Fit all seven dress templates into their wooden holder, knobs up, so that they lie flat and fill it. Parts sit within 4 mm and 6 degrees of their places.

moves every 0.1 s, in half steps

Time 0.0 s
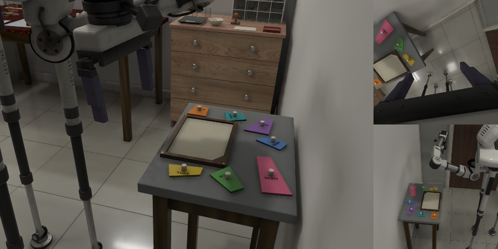C530 R478560367511599502452507413110e505523448

hold
B496501500
B485505500
B471510500
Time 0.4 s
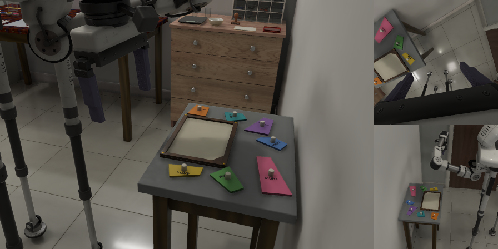C530 R475561369510599502452507413110e503523450

B458515500
B449519500
B445520500
B445520500
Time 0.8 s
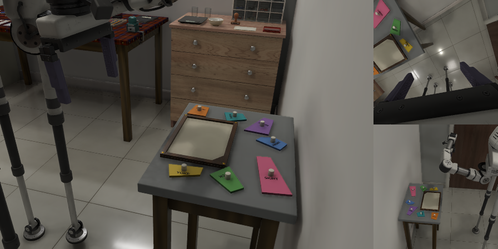C530 R457560385511599502451507413110e487523463

B449518500
B457515500
B469511500
B483506500
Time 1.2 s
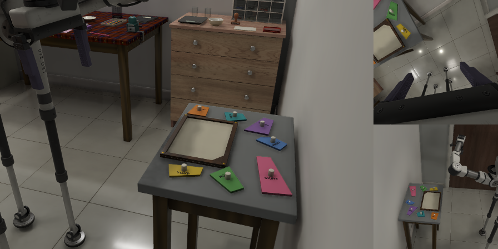C530 R443560396511599502451507413110e472523476

hold
hold
hold
hold
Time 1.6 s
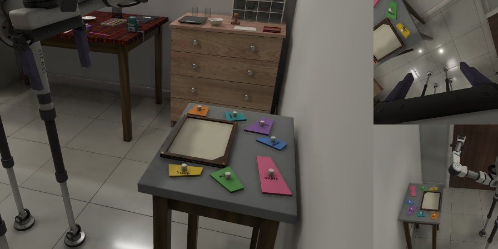C530 R443560396511599502451507413110e471523477

hold
hold
hold
R500504500
R500514500e500514500
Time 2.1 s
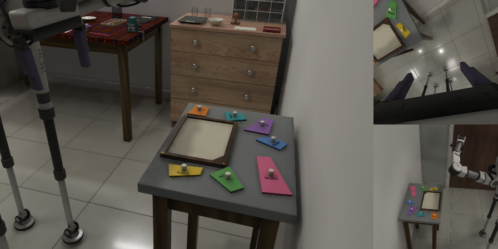C530 R443561396511599502451507413110e471523477

R500528500e500530500
R500542500e500542500
R500552500e500546500
R500554500e502548502
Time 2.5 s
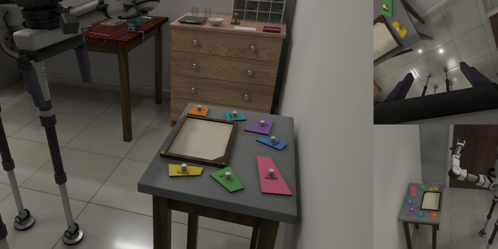C530 R443570396511599502451507413110e471531477

R500544500e500542500
R500542500e500542500
R500540500e500542500
R500542500e500542500
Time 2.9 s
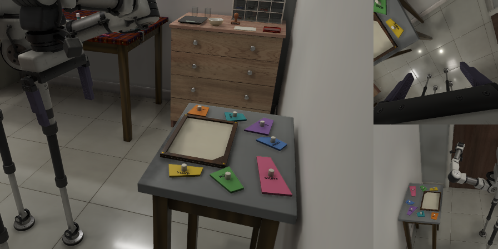C530 R443578396511599502451507413110e471541477

R500542500e500542500
R500542500e500542500
R500540500e500540500
R500534500e498538500
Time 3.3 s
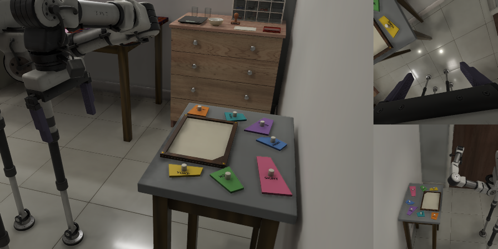C530 R443588396511599502451507413110e471550477

R500522500e498530498
hold
hold
hold
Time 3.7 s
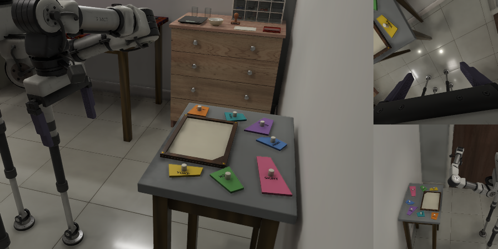C530 R443590396511599502452507413110e471553477

hold
hold
R500502500500500500460
R500502502500500500460
R505504505500500500460
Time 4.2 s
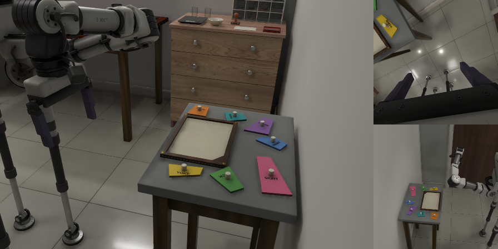C530 R443590396511599502451507413107e471553477

R510504512500500498500
R528502532501498496460
R546500553501496494460
R558498569500494490460e492490587
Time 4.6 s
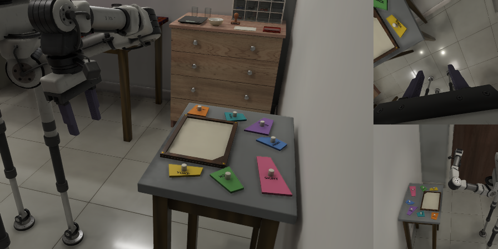C530 R451591404514599502453509412050e471554484

R564498576500494486471e481476601
R566498580499494484500e476484599
R568500580499494482500
R568500580497492482500
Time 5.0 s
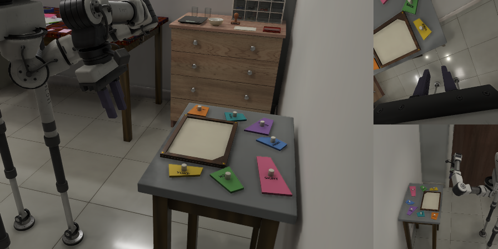C530 R465590421526596502459513410028e467552505

R566498580497492482500
R566498580497492482500
R568500580495494483500
R568500580495494483500e448502590
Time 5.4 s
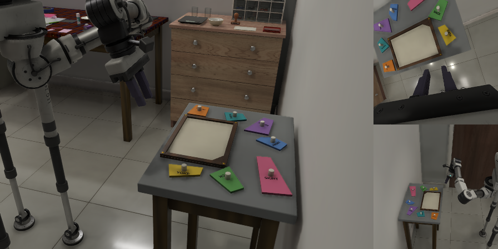C530 R478590435537593500465514408028e461556524

R568500580493494483500e442500587
R566498580493494483500e448516578
R566498580491494483500
R568498580491494483500
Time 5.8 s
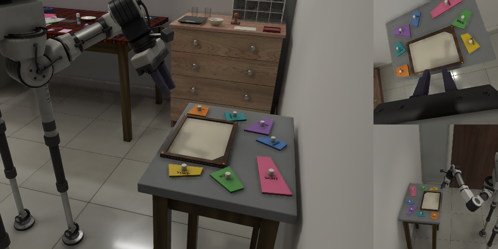C530 R493590452548588497470513405028e450559542

R568498580491494483500
R568500580491494483500
R566500580489494484500
R566498578487496484500
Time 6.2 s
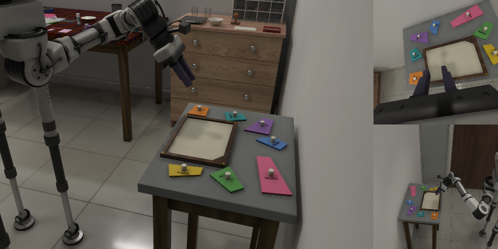C530 R509589472559580492476509403028e440568554

R566498578487496484500
R568500580487496486500
R568500580487496486500
R561504573490498488500
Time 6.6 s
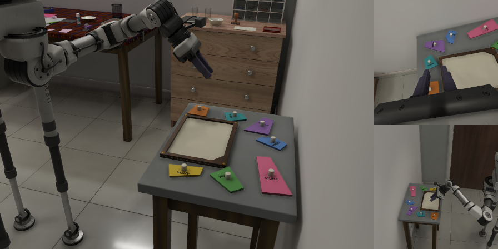C530 R524589488567573487479502402028e432579561

R553508564492498491500
R538508542
R520506523497500496500
R508502509500500498500
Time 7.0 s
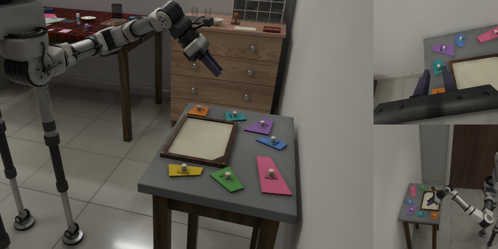C530 R531591496570570485479499402028e429585563

hold
hold
hold
hold
R502506498500496500500
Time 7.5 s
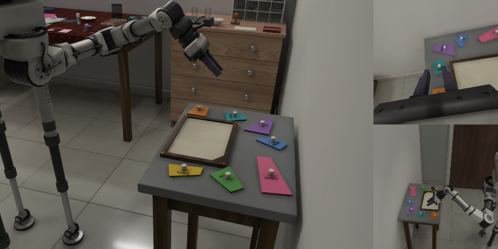C530 R531591496570570485480500402028e429585563

R506516497500492500500
R515536493500484500500
R525558490500476500500
R532572484500470498500
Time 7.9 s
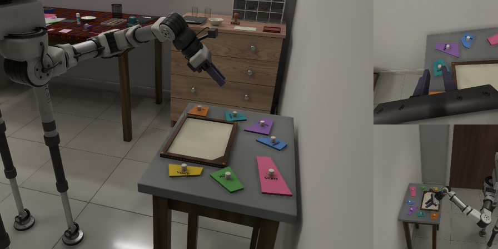C530 R535600495571570495493500400028e432586561

R534578484500470498500
R530578485500470500500
R526574487502472500500
R519554491502480500500
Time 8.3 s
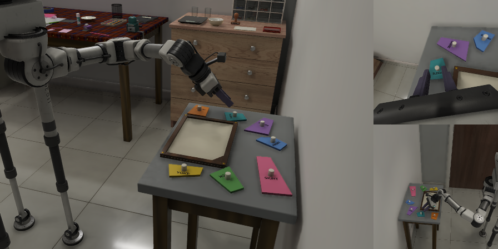C530 R541614492571570508512500401028e441592555

R510530496500488500500
R504512499
hold
hold
hold
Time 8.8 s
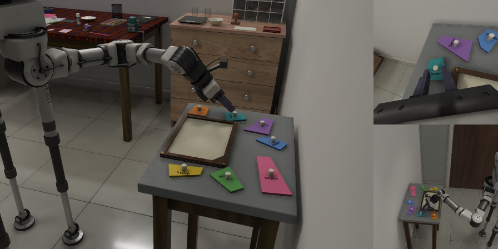C530 R542619491570570512517500402028e443593553

R504506501
R513516504
R519522505
R523524504
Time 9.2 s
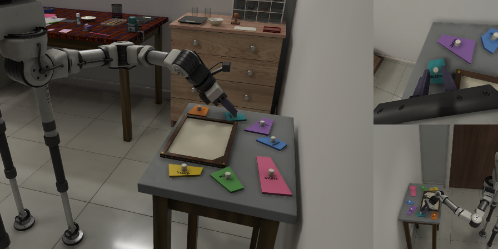C530 R544621492570570512517500402028e444595552

R519520503
R513514504
R509506503
R504504501
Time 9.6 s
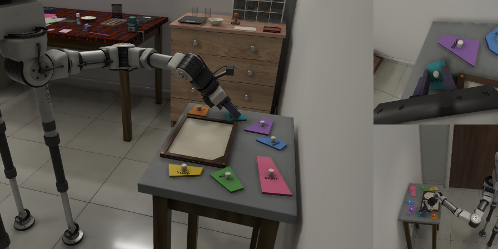C530 R548624492570570512517500402028e445596551

hold
hold
R500500500500500500472
hold
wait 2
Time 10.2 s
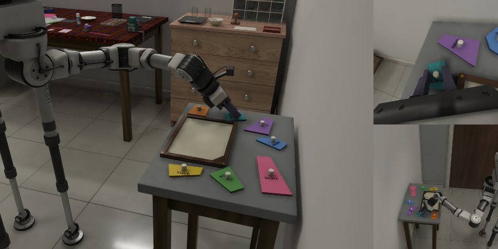C530 R548625492570570512517500402024e445596551

hold
hold
hold
hold
R500486500
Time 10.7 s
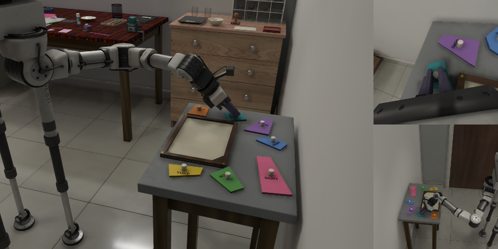C530 R548625492570570512517500402012e445596551

R498472498
R492460491
R483460481500502500500
R465472463500506500500
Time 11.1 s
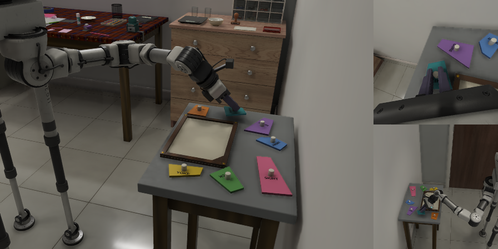C530 R546618490571570512517500401012e445593551

R450488446500508500500
R439498437500512500500
R436500432500514500500
R433500430500516502500
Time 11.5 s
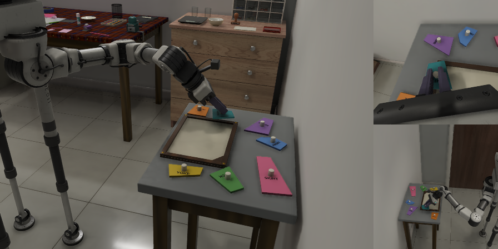C530 R534616478572570506509500400012e445592551

R433502428500516502500
R433500430500516500500
R434500432500516500500
R435502430500516500500
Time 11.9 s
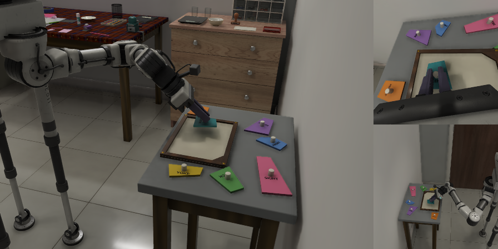C530 R519616463572570498497500400012e448593549

R438506433500514500500
R448512446500510500500
R463518462
R480518479
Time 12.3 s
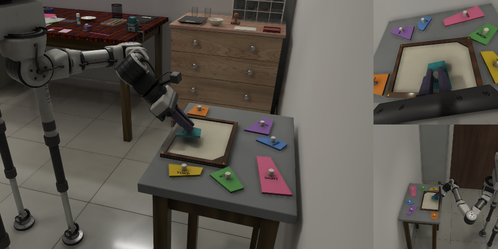C530 R508618452571570493490500401012e452593545

R492516491500502502500
hold
hold
hold
hold
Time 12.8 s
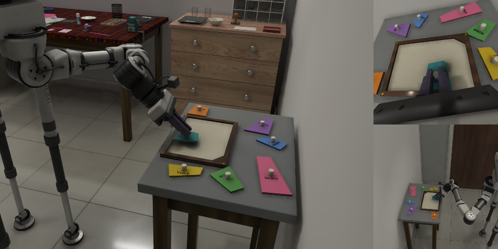C530 R507621451571570492489500401012e453594544

R500502500
R500504500
R500506500
R500508500498500498500
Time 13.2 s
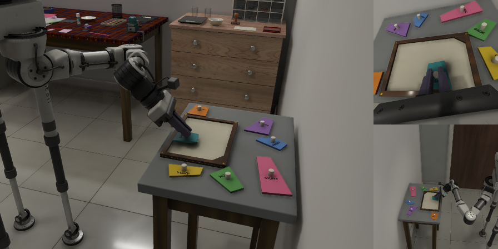C530 R507621451571570492489500401012e452595544

R498510500
R498508500500500500500
R498504500
R496502503
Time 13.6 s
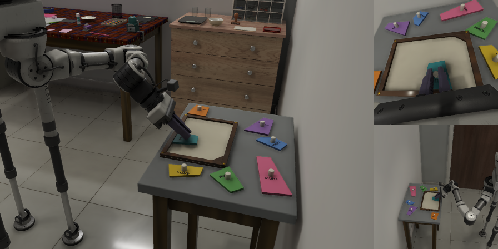C530 R506623451571570492489500401012e452596545

R496502503
R498502500
R498504500
hold
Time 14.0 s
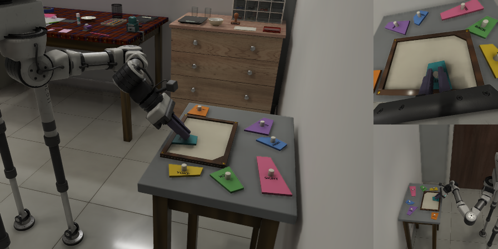C530 R506623451571570492489499401012e452596545

R500502500
hold
hold
R500502500500500500516
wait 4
